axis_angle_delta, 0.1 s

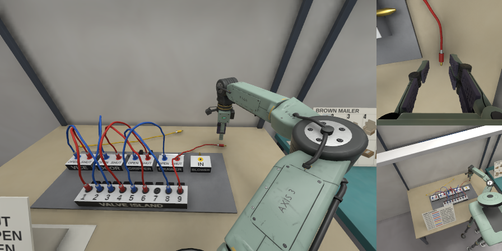R 781 -152 94, -1 -4 -100, 99 -16 0, 40. Base. Camera 244 3 515, 82 2 -57, 3 -100 0

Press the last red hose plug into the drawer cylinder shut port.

position: 0.7 0.1 -1.1; rotation: -0.99 0.15 0.06 8.2
base: 0.0 0.0 0.0
